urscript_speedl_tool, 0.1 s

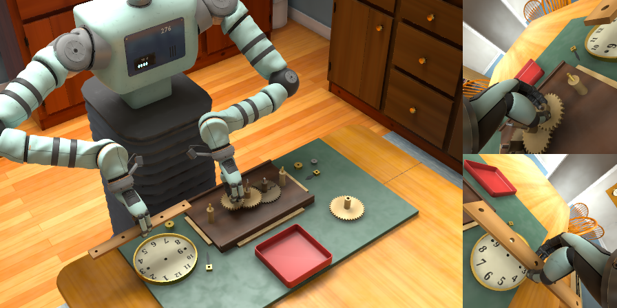R -265 1128 1088, 0 100 0, 58 0 -82, 27, tips 12 20 104, 17 58 105, 3 59 105. L -36 1181 1251, 0 100 0, -58 0 82, 11, tips 13 -28 103, 20 -52 105, 6 -52 104. Base. Camera 1264, -2 63 77, 100 3 0

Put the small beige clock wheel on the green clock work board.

speedl(in_tool([0.000, 0.000, 0.000, 0.00, 0.00, 0.00]), a=5) # right
rq_move(217) # right
set_thumb([0.000, 0.000, 0.000]) # right
set_index([0.000, 0.000, 0.000]) # right
set_middle([0.000, 0.000, 0.000]) # right
speedl(in_tool([0.001, 0.001, -0.133, 0.00, 0.00, 0.00]), a=5) # left
rq_move(255) # left
set_thumb([0.000, 0.000, 0.000]) # left
set_index([0.000, 0.000, 0.000]) # left
set_middle([0.000, 0.000, 0.000]) # left
set_base([0.000, 0.000, 0.00])
